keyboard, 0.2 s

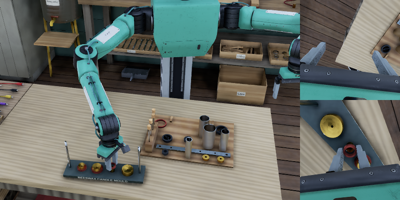R -162 1089 1053, 0 100 0, -54 0 -84, 30. L 567 875 1234, 0 100 0, -100 0 -8, 110. Camera 1923, 0 59 81, 100 1 0

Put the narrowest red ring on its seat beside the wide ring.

R> f5 x30
